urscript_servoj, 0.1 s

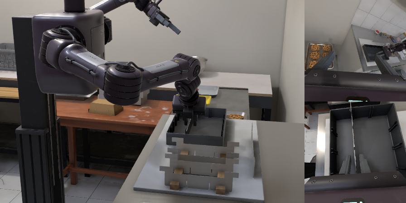R joints 76 38 -82 104 -60 3 -115, 465 14 45, 2 56 -83, 100 -4 0, 22. L joints 91 130 -63 113 -62 50 -87, 339 482 323, 73 -47 -50, -31 -87 38, 110. Torso joints 748. Base. Camera 561 -1433 554, -15 95 -29, 99 16 0
servoj([1.3190, 0.6666, -1.4399, 1.8075, -1.0417, 0.0500, -2.0125]) # right
rq_move(204) # right
servoj([1.5946, 2.2770, -1.1005, 1.9733, -1.0763, 0.8700, -1.5100]) # left
rq_move(0) # left
set_torso([0.748])
set_base([0.000, 0.000, 0.0000])

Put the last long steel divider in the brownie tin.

servoj([1.3504, 0.6709, -1.4152, 1.8251, -1.0756, 0.0717, -1.9813]) # right
set_base([0.000, 0.000, 0.0001])
